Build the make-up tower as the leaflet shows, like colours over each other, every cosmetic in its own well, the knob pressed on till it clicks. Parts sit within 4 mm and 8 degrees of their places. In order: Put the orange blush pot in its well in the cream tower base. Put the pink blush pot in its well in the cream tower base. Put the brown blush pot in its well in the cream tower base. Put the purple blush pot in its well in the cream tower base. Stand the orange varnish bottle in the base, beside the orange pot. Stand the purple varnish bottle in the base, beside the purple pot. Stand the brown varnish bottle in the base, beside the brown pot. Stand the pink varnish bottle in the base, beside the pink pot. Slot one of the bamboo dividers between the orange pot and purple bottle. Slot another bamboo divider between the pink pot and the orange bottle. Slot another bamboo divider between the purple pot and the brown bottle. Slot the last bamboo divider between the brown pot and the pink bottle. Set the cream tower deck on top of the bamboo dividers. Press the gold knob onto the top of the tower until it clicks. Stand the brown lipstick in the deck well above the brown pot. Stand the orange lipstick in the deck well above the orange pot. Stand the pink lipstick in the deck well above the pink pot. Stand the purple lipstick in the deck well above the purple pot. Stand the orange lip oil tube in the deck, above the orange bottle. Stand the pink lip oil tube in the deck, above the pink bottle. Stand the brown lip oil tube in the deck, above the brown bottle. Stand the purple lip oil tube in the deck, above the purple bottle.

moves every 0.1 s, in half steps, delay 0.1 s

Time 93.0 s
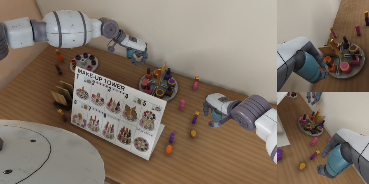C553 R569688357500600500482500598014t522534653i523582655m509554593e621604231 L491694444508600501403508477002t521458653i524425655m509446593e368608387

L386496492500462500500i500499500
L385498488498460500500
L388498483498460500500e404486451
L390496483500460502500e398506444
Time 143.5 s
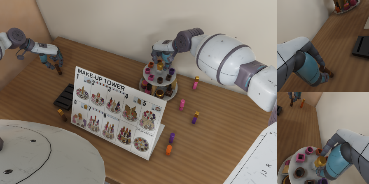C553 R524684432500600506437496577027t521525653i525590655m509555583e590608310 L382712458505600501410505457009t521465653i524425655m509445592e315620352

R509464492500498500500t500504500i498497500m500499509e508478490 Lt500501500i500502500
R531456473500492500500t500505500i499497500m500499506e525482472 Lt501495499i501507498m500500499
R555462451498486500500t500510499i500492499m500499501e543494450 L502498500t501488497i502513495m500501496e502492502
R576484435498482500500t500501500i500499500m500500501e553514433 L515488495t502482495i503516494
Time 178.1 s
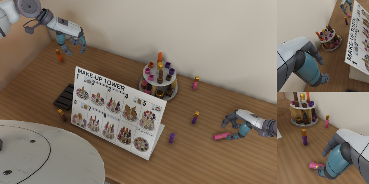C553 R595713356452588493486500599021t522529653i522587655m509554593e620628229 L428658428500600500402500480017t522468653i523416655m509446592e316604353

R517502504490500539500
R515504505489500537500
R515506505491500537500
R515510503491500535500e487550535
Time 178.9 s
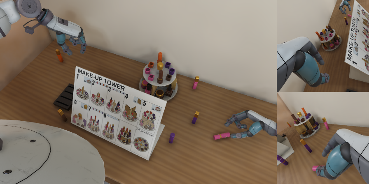C553 R600715358418555485485505599021t522529653i522587655m509554593e616645242 L428658428500600500402500480017t522468653i523416655m509446592e316604353

hold
R500500500500500500500
hold
R500504500
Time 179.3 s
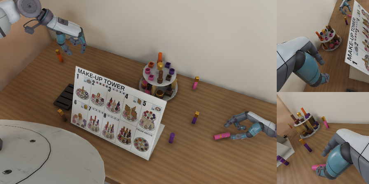C553 R600716357417554484485505599021t522529653i522587655m509554593e616646242 L428658428500600500402500480017t522468653i523416655m509446592e316604353

R502520500500502500500e495518497
R504536499500506500500t500503500i501496500e491534496
R502546500t500506500i501493500e485542497
R500538500e486538501
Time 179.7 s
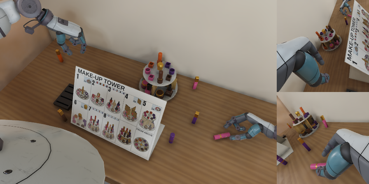C553 R600721357417554486487505599019t522530653i523585655m509554593e614651242 L428658428500600500402500480017t522468653i523416655m509446592e316604353

R500526498t500505500i501493500
Rt500504500i501493500
Rt500504500i501493500
Rt499505500i500493500
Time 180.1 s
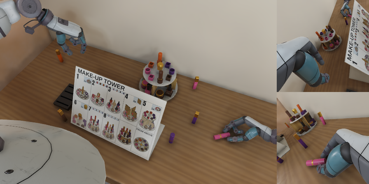C553 R600725357417554486487505599007t522537653i524575655m509554593e613654242 L428658428500600500402500480017t522468653i523416655m509446592e316604353

Rt499505500i500494500
Rt500504499i501495498m500500499
Rt501510497i502489496m500500497
Rt502517494i503484493m500499496
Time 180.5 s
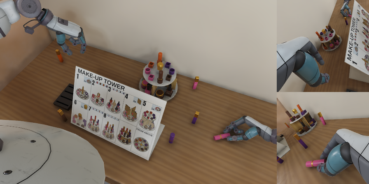C553 R600725357417554486487505599005t521538654i524572655m509554592e613654242 L428658428500600500402500480017t522468653i523416655m509446592e316604353

Rt502518494i503483494m500500496
R498498500t502519494i503482494m500500496
R494482501502500500500m500500496e500502490
R486460503505500497500m500500496e503500477
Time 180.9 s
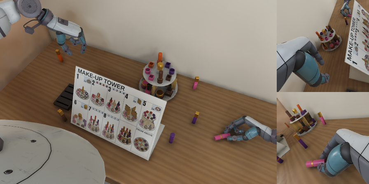C553 R600724357417554487487505599003t521539653i525572655m509554587e613654241 L428658428500600500402500480017t522468653i523416655m509446592e316604353

R465438507513498493500m500500496
R441428511520494488500
R421426515525492482500t503518495m500500496
R412434517528492480500
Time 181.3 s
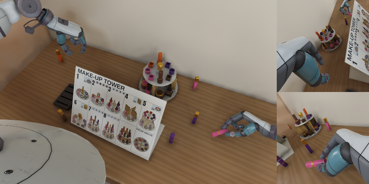C553 R592713359421561490484496599003t521539653i525572655m509554583e615651233 L428658428500600500402500480017t522468653i523416655m509446592e316604353

R403444516530490479500e508478472
R403450516530488479500m500501498e506482482
R406454518530488479500e504486491
R408456522530488479500e502492500
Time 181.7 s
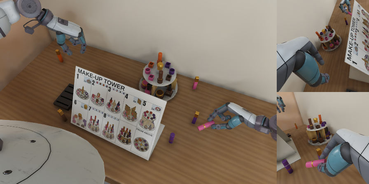C553 R573702363432573498475479595004t521539653i525572655m509555580e616647229 L428658428500600500402500480017t522468653i523416655m509446592e316604353

R409456525530488479500e502494510
R412458527528488478500
R414458530528486476500
R420456536528486476500
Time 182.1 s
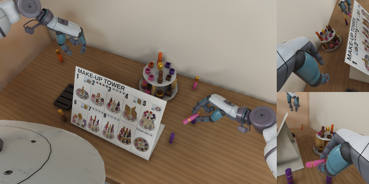C553 R553693369446584510461464585004t521539653i525572655m509555579e617646233 L428658428500600500402500480017t522468653i523416655m509446592e316604353

R423458541526486476500e498492549
R426458544523486475500
R429458550523486475500
R431460551523484473500t504518495m500501499
